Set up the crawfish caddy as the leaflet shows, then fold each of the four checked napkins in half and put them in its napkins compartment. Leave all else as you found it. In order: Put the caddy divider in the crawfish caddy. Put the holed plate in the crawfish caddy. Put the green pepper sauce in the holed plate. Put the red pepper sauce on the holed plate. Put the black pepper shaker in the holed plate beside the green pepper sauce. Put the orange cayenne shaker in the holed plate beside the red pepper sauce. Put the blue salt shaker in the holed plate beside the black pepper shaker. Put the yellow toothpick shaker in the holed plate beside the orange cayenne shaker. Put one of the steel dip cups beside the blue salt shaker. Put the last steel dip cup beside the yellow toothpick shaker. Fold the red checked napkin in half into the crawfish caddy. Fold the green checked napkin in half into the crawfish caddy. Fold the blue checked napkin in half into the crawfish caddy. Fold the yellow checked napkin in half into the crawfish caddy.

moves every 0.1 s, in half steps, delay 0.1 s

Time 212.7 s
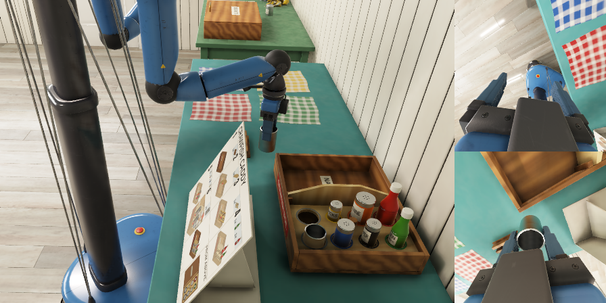C535 R539665506500600500467500406052e461619491 L434655659500600500579500439094e404618588

R562486421498516500500
R560486419498518500500
R555486418498518500500
R541490411498516498500
R524496403498516498500
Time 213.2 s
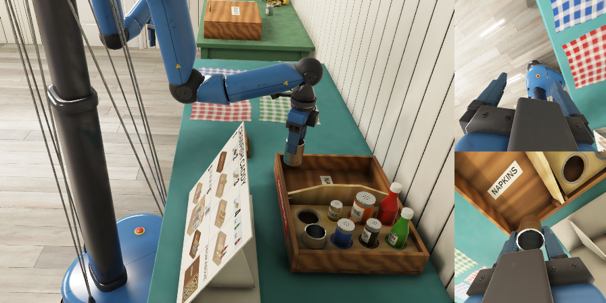C535 R556661483499600500452500412052e478617490 L434655659500600500579500439094e404618588

R513498400500518500500
R509498398500516500500
R507502399498516500500
R508508403498516500500
R506536425498512498500
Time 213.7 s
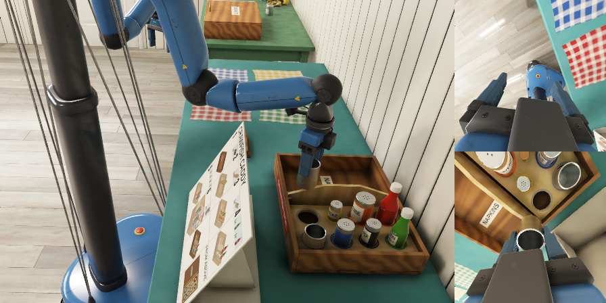C535 R560661455499600500438500421052e486615483 L434655659500600500579500439094e404618588

R503564451498508498500
R500566478
R500550496
R500528502
R500508502500500500500
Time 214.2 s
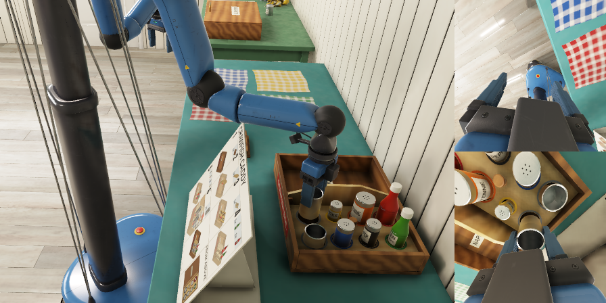C535 R561675443500600500433500425052e489614479 L434655659500600500579500439094e404618588

hold
hold
hold
R500502500
R502506500
R502508500
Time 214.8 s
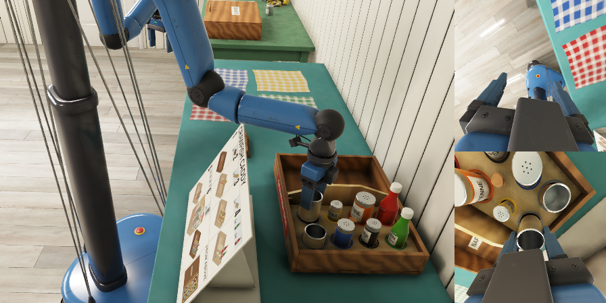C535 R561676443500600500433500425052e489614478 L434655659500600500579500439094e404618588

R500508500
R500508500
R500510500
R500510500
R500510500
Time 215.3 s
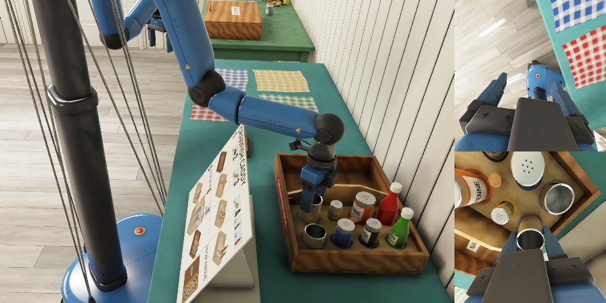C535 R561679444500600500433500425052e490613478 L434655659500600500579500439094e404618588

R500508500
R500508500
R498508500
R498510500
R500510500
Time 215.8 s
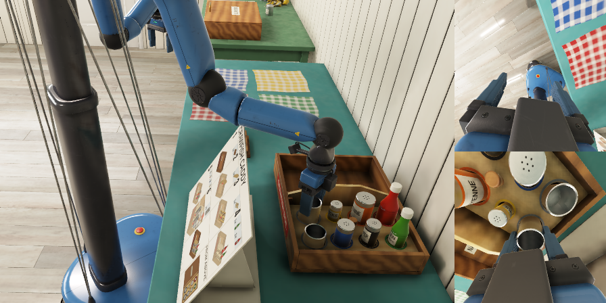C535 R561682444500600500433500425052e490613478 L434655659500600500579500439094e404618588

R500508500
R500508500
R500510500
R500510500
R498508500
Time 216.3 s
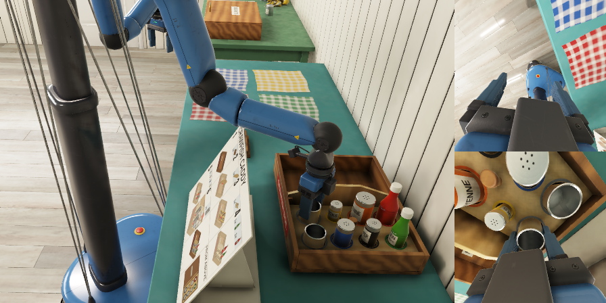C535 R561685443500600500433500425052e490613478 L434655659500600500579500439094e404618588

R500508500
R500510500
R500510500
R498508500
R500500500
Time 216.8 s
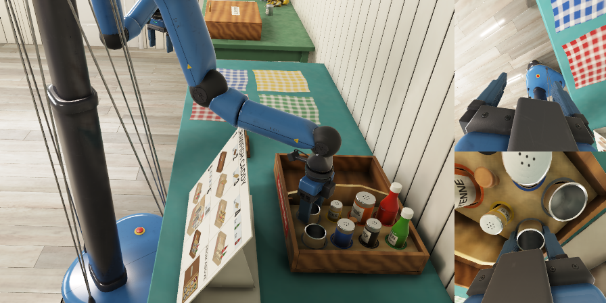C535 R561688444500600500434500425052e491613478 L434655659500600500579500439094e404618588

hold
hold
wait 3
R500500500500500500511
hold
hold
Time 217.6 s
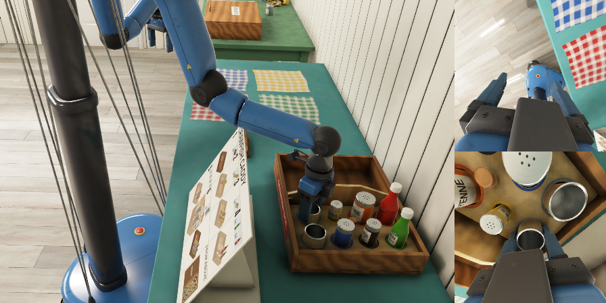C535 R561688444500600500434500425052e491613478 L434655659500600500579500439094e404618588

hold
hold
hold
R498478500 L506500501500508500460
R498454500 L516500502500516500460
R498432502 L525502503500524500460
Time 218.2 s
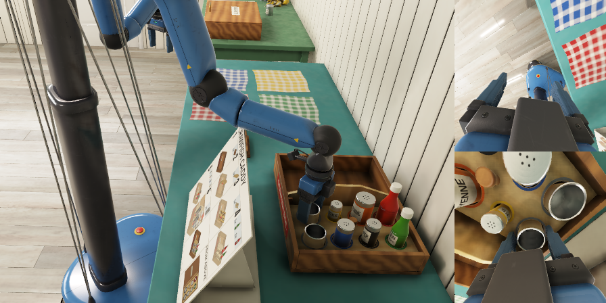C535 R561686444500600500434500425063e490613478 L434655659500600500577500437094e404618589

R499418510500498500500 L531502505500530500500
R497426530500488500500 L533502505500532500460
R495446551500478500500 L533502505500532500500
R493468567500470500500 L535502506500534498500
R492482577500466502500 L535500506500534498500
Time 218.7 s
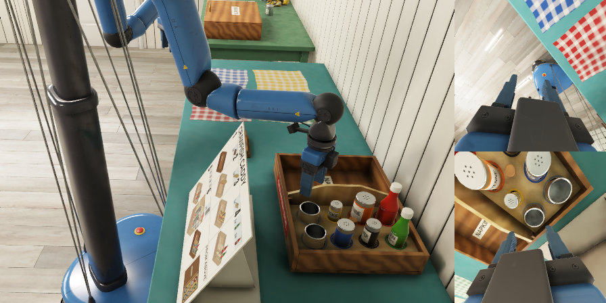C535 R561667450501600499440500420063e487615481 L442656660499600500557500418050e407618592

R493486583500466502500 L533500505500532500500
R493486583502466500500 L533502505500532500500
R493488581502466500500 L535502504500534500500
R491490581500466500500 L534502502500534500500
R487490582500466500500 L533502505500532498500
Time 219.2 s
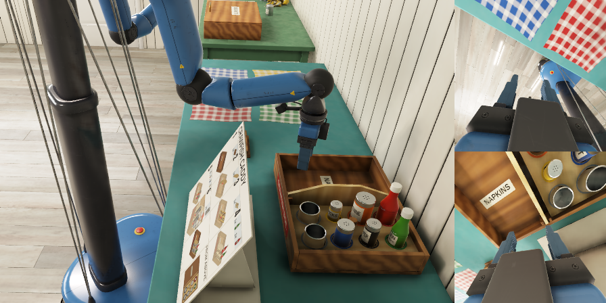C535 R559663472501600499470500405063e481617488 L452656662499600500527500404050e411617596

R483492582502466502500 L533502505500532498500
R481494583502466502500 L533502505500532500500
R477496581500466500500 L535500506500534500500
R475498583500466500500 L535500504500534500500
R475498583502466500500 L533500505502532498500
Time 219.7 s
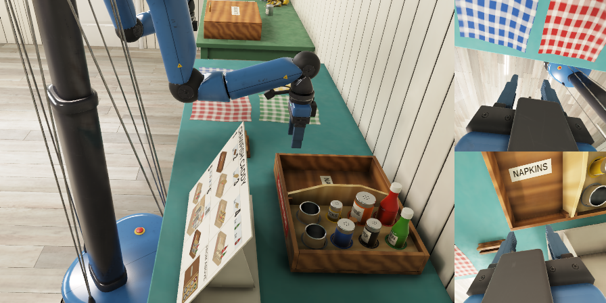C535 R554661496500600499503499400063e475618492 L462657663499600500495500400050e416615600

R475496581502466500500 L532502503500532498500
R475496581502466500500 L532502501500534500500
R475496583502466502500 L532500497500534500500
R477498583500466502500 L529500491500532500500
R477498583500466500500 L529500487500532500500
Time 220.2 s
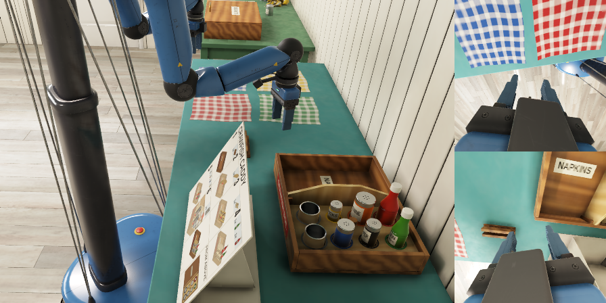C535 R547660519500600499535499406063e472618495 L471657663500600500463500407050e420613603

R475496583502466500500 L529500485500532500500
R475496583502466500500 L528498483500534498500
R473496581500466502500 L526498483500534498500
R469496582500466502500 L526500483500532500500
R462498580502468500500 L528500483500532500500
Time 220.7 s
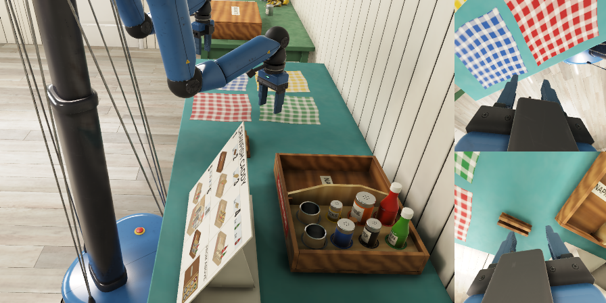C535 R539659542500600499564499423063e474617500 L479657659500600500435500424050e424613603

R454498577502468500500 L529500485500534500500
R448498576502466500500 L527498485500532500500
R444498576500466502500 L526498483500532500500
R442498577500466502500 L526500483500532500500
R442498577502466500500 L528500483500534498500
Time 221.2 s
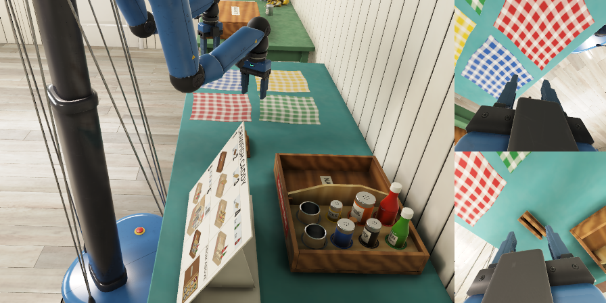C535 R526659565501600499586499448063e475617506 L487657654499600500415500448050e427612603

R444498576502466500500 L528500483500534498500
R444498576500466502500 L528500483500532500500
R444498576500466502500 L528498483500532500500
R444496576502466500500 L526498483500534500500
R445496572502468500500 L527500485500532500500
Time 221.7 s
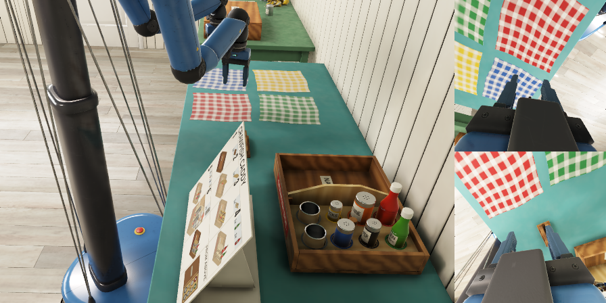C535 R510658586501600499598499479063e475614517 L495657650500600500402500478050e431610603

R454498559500474502500 L521500488500526500500
R468498542500482502500 L515498490500518500500
R484498522502490500500 L508500495500508500500
hold
R500500498 L500498498
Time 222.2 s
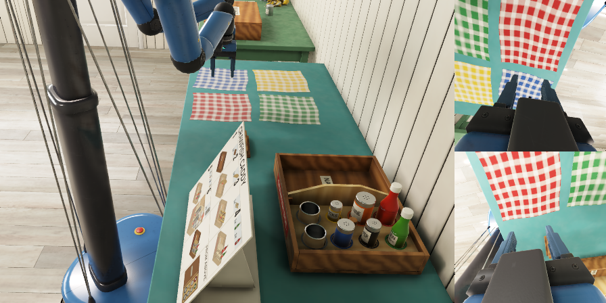C535 R500658601501600500600499501063e474611526 L500658647499600500400499499050e434609602

hold
hold
L500500500
R500502500 L500504500
R500512500e500512502 L500512500e500514500
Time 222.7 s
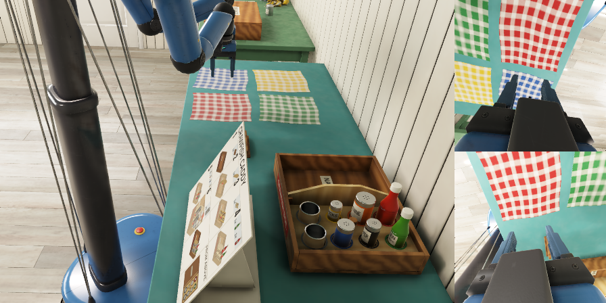C535 R500658600501600500600499501063e474611526 L500657647500600500400500499050e434609602

R500526500e500528502 L500524500e500528500
R500538500e500538502 L500538500e498538500
R500548500e500540500 L500548500e498540500
R500550500e500540500 L500550500e498540498
R498542500e500538500 L500542500e498540500
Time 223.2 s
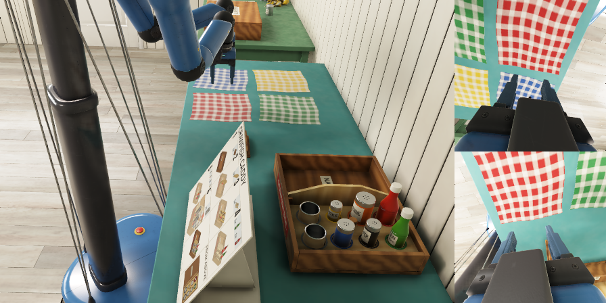C535 R500667600501600500600499501063e474619525 L500666647500600500400500499050e434617602

R498538500e500538502 L500538500e498540500
R500538498e500540502 L500538498e498540500
R500536498e500540502 L500538498e498540500
R500536500e500538502 L500536500e500540500
R500538500e500538502 L500538500e500540500
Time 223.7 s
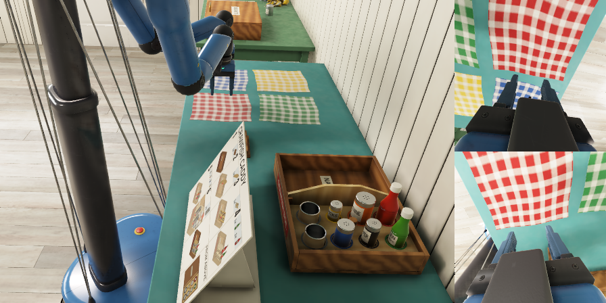C535 R500678600501600500600499501063e474630525 L500678647500600500400500499050e434628602

R500538500e500538502 L500538500e498540500
R500536500e500538502 L498536500e498540500
R500536500e500538502 L498536500e500540500
R500530500e500538502 L500530500e500540500
R500518500e500530502 L500518500e500530500
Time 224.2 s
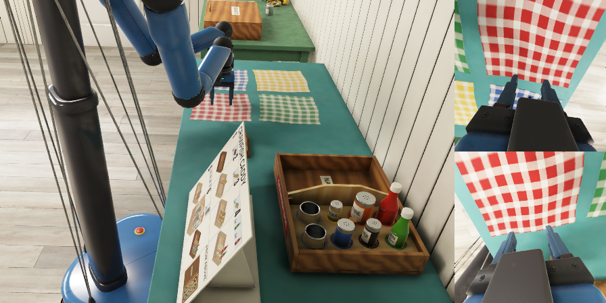C535 R500689600501600500600499501063e474641525 L500689647500600500400500499050e434639602

hold
hold
hold
hold
R500508498498500500483 L500508500500502500496
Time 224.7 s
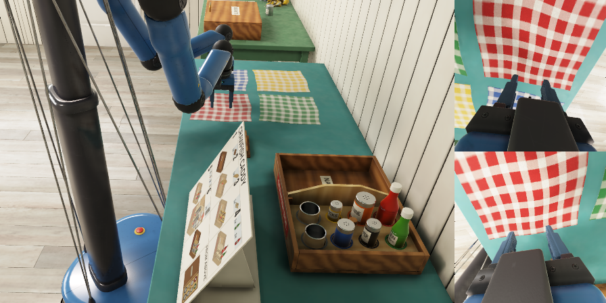C535 R500691601501600500600499501063e474645526 L500691647500600500400500499050e434643602

R500516500 L500516500
R498524502500500502500 L500524500
R498530502 L500532500
R500534500 L500534500
R500532500 L500532500500502498500
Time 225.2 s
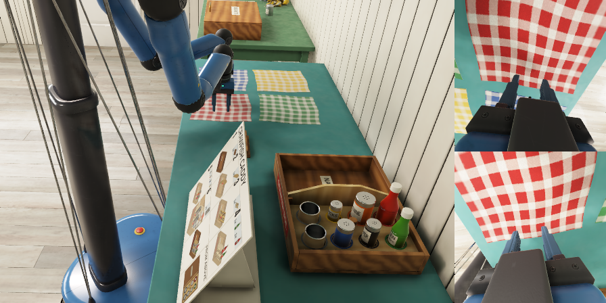C535 R500696601500600499600500501046e474645526 L500696647499600500400499500046e434643602

R500526502 L500526502
R498518502500502500500 L500518500
R498508500 L500508500
hold
hold
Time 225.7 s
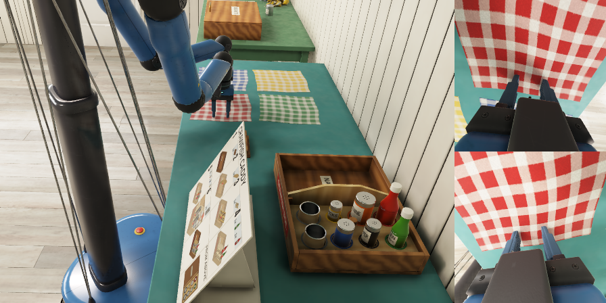C535 R500703601500600499600500500046e474645526 L500702647500600500400500501046e434643602

hold
R500500500 L500502500
R500502500 L500504500
R500504500 L500504500
L500504500
R500502500 L500506500
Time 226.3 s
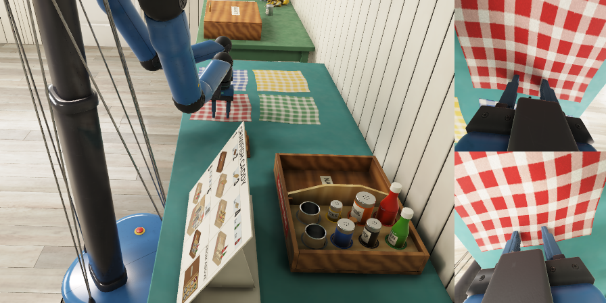C535 R500703601500600499600500500046e474645526 L500703647500600500400500501046e434643602

L500506500
R500502500 L500508500
R500504500
L500508500498500500500
hold
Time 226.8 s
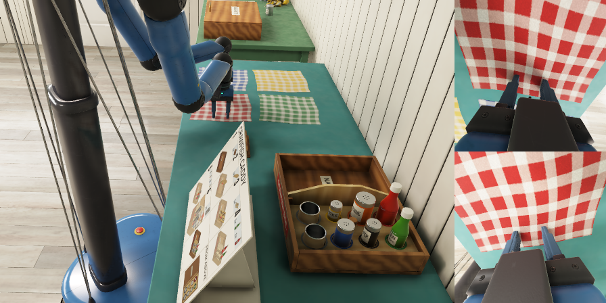C535 R500703601500600500600500500046e474645526 L500703647500600500400500500046e434643602

hold
R500504500
L500506500
R500506500
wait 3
R500504500
hold
hold
R500504500500500500497 L500508500500500500497
R500506500500500500508 L500506500500500500508
hold
hold
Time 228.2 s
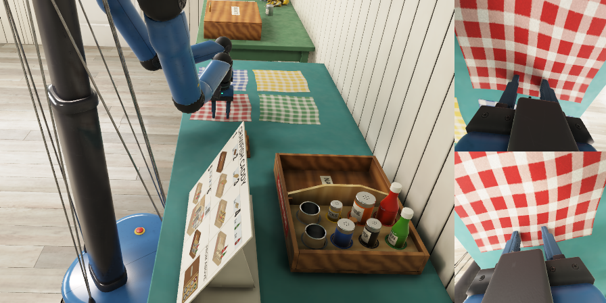C535 R500703601500600500600500500046e474645526 L500703647500600500400500500046e434643602

R500506500500500500497 L500508500498500500497
hold
L500506500
R502504500500500502508 L500506500500500500508
L500506500500500500497
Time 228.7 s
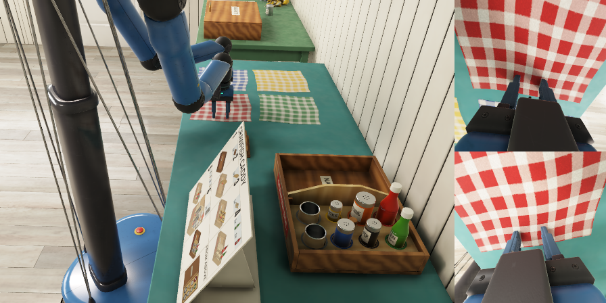C535 R500703601500600500600500500041e474645526 L500703647500600500400500500041e434643603

R500506500500500500497
L500508500
hold
L500506500498500500497
R500506500500500500497 L500506500498500500496
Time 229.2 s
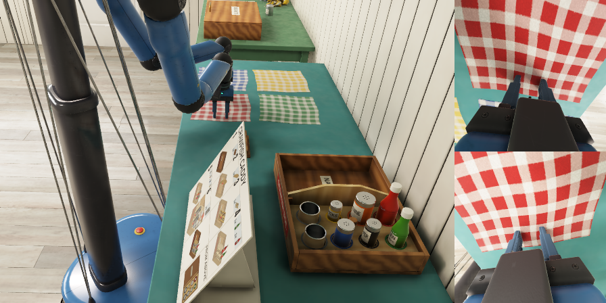C535 R500703601500600500600500500038e474645526 L500703647500600500400500500037e434643602

L500508500
R500506500500500500497 L500508500500500500497
hold
R502506500500500502497 L500506500498500500497
hold
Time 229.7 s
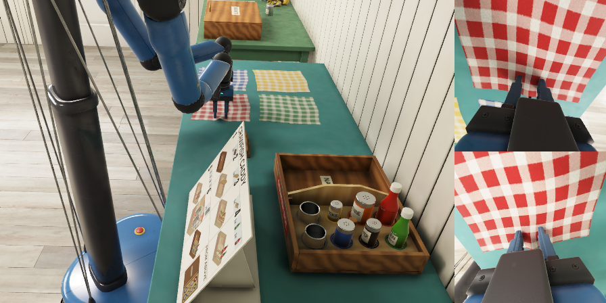C535 R499703601500600500600500500030e474645526 L500703647500600500400500500031e434643602

R500506500498500500497 L500508500500500500497
hold
R500504500500500500497 L500506500498500500497
R500506500
R502506500500500500497 L498506500500500500497
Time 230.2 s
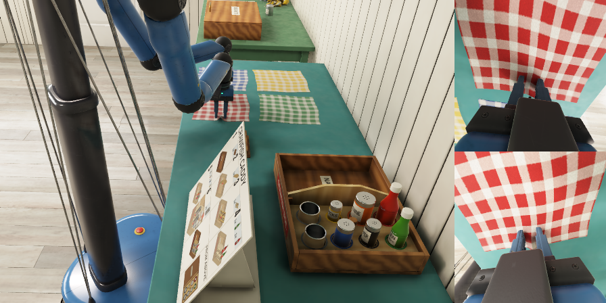C535 R500703601500600500600500500025e474645526 L500703647500600500400500500026e434643603

hold
R502506498500500500497 L500506500500500500497
hold
R500506498498500500497 L500506500498502500497
hold
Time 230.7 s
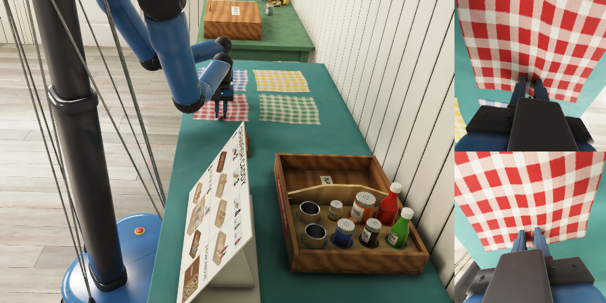C535 R500703601500600500600500500018e474645526 L500703647501600500400501500019e434643602

R500506498500500500497 L500506500500500500497
hold
R500508498498502500497 L500506500500500502497
hold
R500506498500500502497 L498506502500500500497
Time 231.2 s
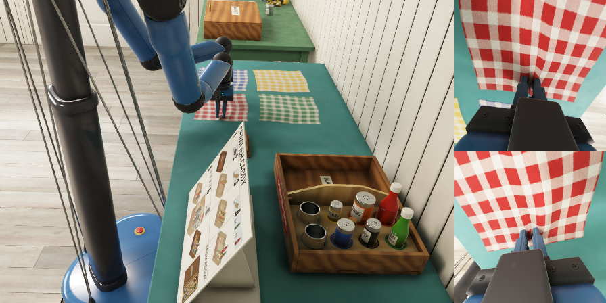C535 R500703601500600500600500500014e474645526 L500703647500600500400500501014e434643602

hold
R502506496498500500497 L498506502500500500497
hold
R500508496498500500497 L498506502500500502497
hold
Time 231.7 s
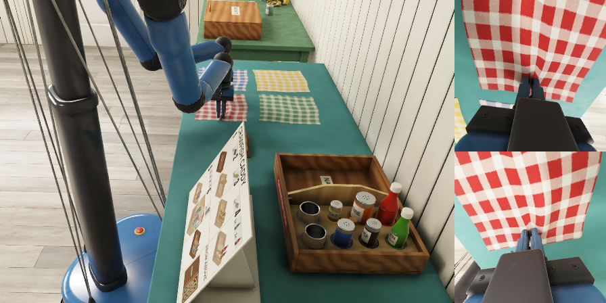C535 R500703601500600500600500500003e474645526 L500703647501600500400501501004e434643602

L498506502500500500497
hold
R500506496
hold
R500508496
L496506502500500502508
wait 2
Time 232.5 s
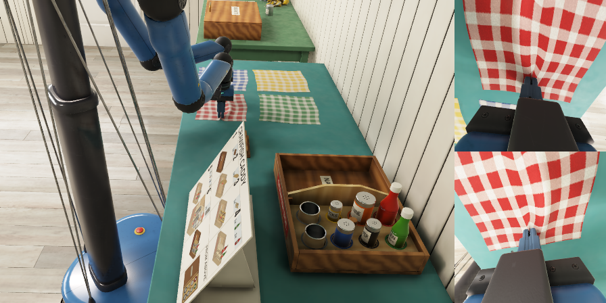C535 R500703602500600500600500500002e474644526 L500703647501600500400501501002e434643602

R500506496 L498508502
hold
hold
R500508496
hold
L498506502
hold
hold
R500506496 L498508502
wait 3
R500508496
hold
hold
R500494496498502500500 L498494502
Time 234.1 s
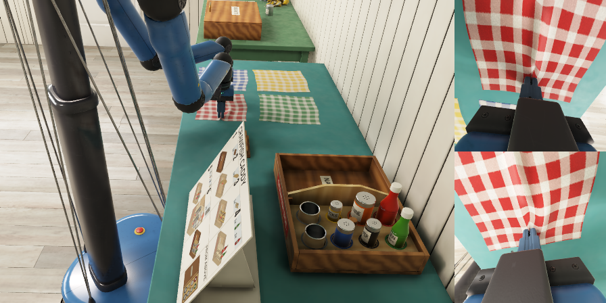C535 R500703602500600500600500500002e474644526 L500703647500600500400500501002e434643602

R500478496498504498500 L498478504
R500458496500504496500 L498456504502500498500
R500444496503502494500 L498440502505500493500
R500438496505500489500 L498436500507500487500
R498438496506498485500 L498436502506500483500
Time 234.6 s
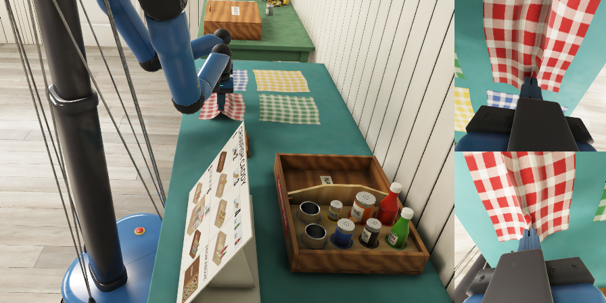C535 R500693601504600502600496498002e473645525 L500693647504600501400504501002e433644602

R496440504506498485500 L497436508508500483500
R493442513506500485500 L496440517508500483500
R488446523507502487500 L491446527506500485500
R485452532505502491500 L488450536507500487500
R482456538503502494500 L484454542507500489500
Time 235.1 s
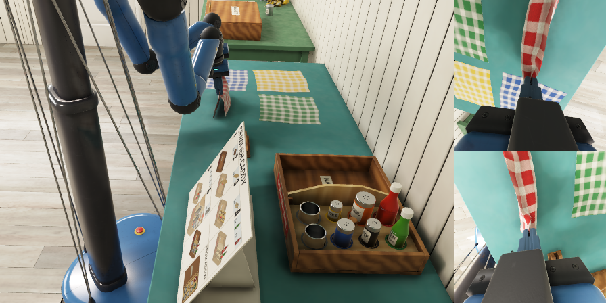C535 R498677605517598510599483498002e471645525 L498677651519598507402519502002e428646600

R478458543506502495500 L483456546505502489500
R478460543506500495500 L483458548505502489500
R478462543504502496500 L481458546507500491500
R478462543504502496500 L481458546507500491500
R478460543506502495500 L483458548505500489500
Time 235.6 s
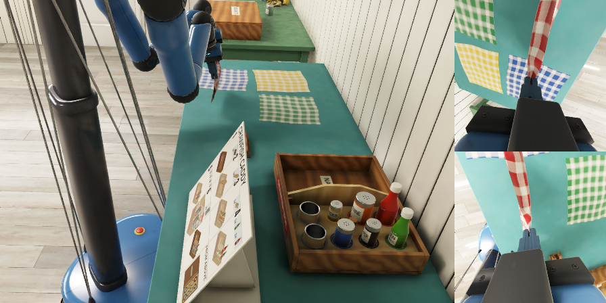C535 R492665617522597514598479495002e469641535 L494665662529595511404528504002e426645605

R479460545506502495500 L483458548505500489500
R478462543504500496500 L483460546505502491500
R482470534502500496500 L486468538505500491500
R488478523502500498500 L489476527505500493500
R495488511 L494486515
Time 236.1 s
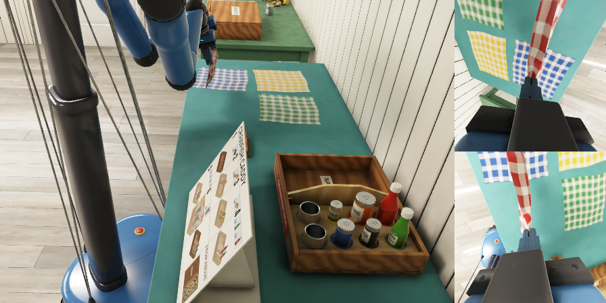C535 R487656628526595518596475493002e466635545 L490656673537592514407537506002e426643611

R498496502
hold
hold
hold
hold
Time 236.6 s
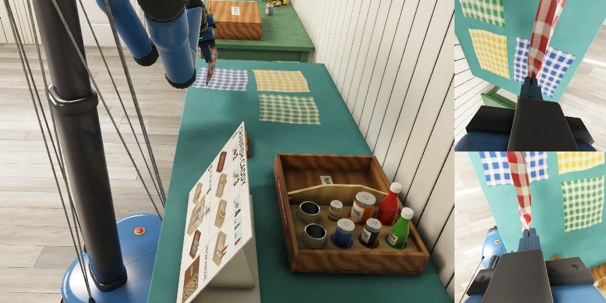C535 R486655629526595519596475493002e466634546 L489655674537592514407537506002e426643612

hold
hold
hold
hold
E510500
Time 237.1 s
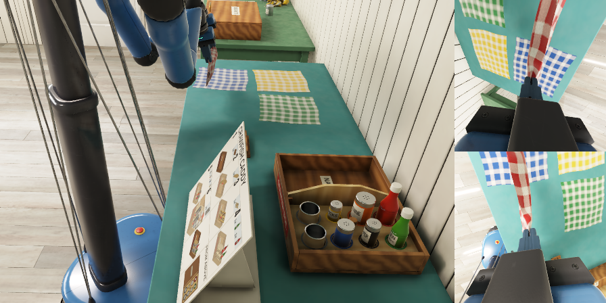C535 R486655629526595519596475493002e466634546 L489655674537592514407537506002e426643612

E533499
E566498
E598497
E620496
E628496
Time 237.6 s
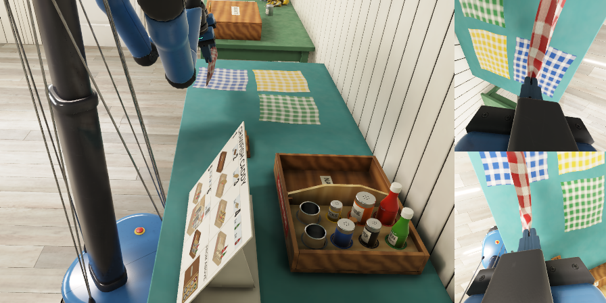C535 R486655629526595519596475493002e466634546 L489655674537592514407537506002e426643612

E619497
E596497
E561498
hold
hold
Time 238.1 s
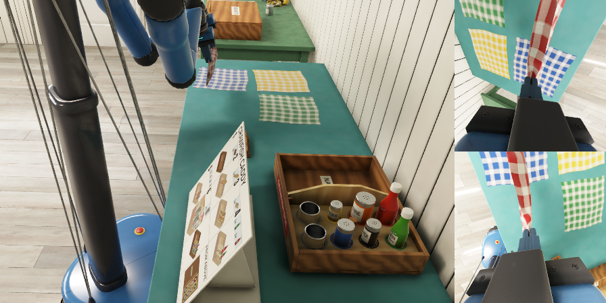C535 R486655629526595519596475493002e466634546 L489655674537592514407537506002e426643612

hold
hold
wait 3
B500501496
B501502487
B502504477
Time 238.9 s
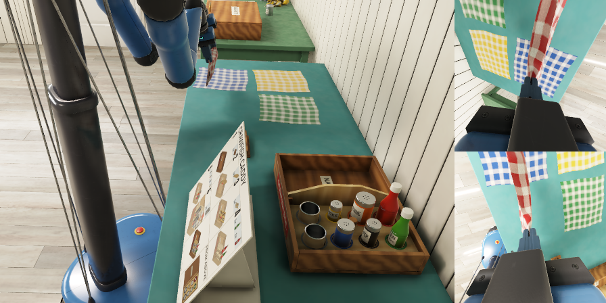C535 R487655629526595518596475492002e466634546 L491655674538592514407537507002e426643612

B502505467
B503507458
B504509450
B505510442
B505510435
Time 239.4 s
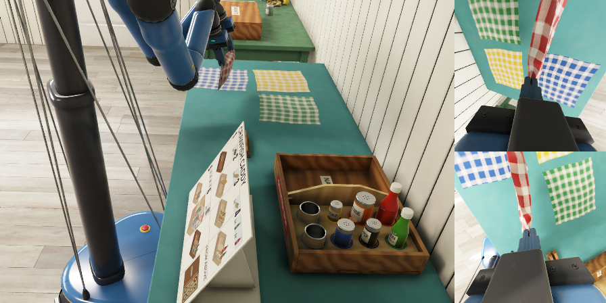C535 R502655620529595514594475477002e468634543 L513655664539592508410537522002e437643613

B505511430
B505512427
B506513424
B506513423
B506512423
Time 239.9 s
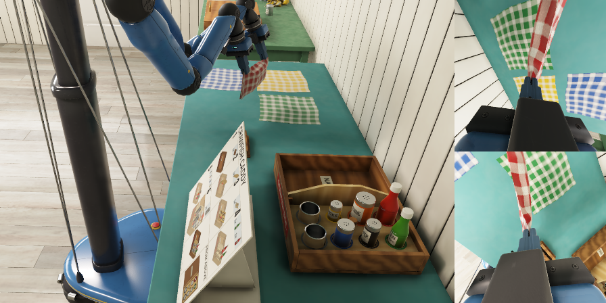C535 R525655599532595505584475452002e470634535 L547655639540592497419537546002e460643611

B506512425
B506512428
B505511432
B505510438
B504509446
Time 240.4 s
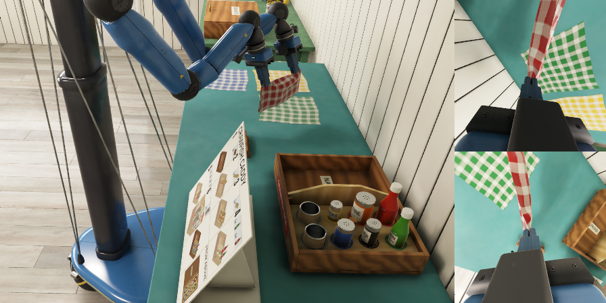C535 R541655573532595496567475430002e470634526 L573655605537592486435537567002e482643602

B503508454
B503506463
B502505472
B501503482
hold
